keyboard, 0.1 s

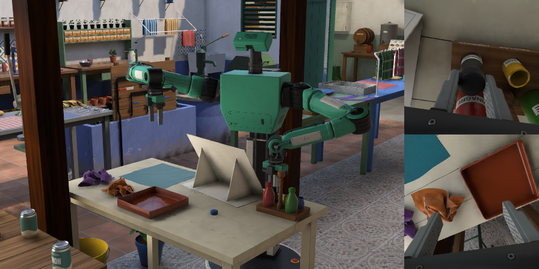R -219 510 2375, 1 100 1, 52 0 -85, 79. L 324 801 2239, 0 100 1, 73 1 -69, 32. Base. Camera 887, 0 24 97, 100 1 0

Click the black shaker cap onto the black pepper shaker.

L> f1 x10
